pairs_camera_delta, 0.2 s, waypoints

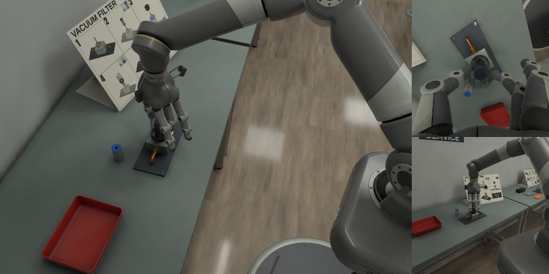R -137 -49 1071, -5 62 78, 67 60 -44, 46, tips 0 -36 175, 30 94 177, 0 33 178, -30 95 176. Camera 936, 5 -62 -78

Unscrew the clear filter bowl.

position x=-2 y=+1 z=+0 rotation rx=-0.5 ry=+5.4 rz=+6.7 grip=+4 thumb thumb_x=+0 thumb_y=-3 thumb_z=+0 index index_x=+0 index_y=+0 index_z=+0 middle middle_x=+0 middle_y=+2 middle_z=+0 ring ring_x=+0 ring_y=+0 ring_z=+0
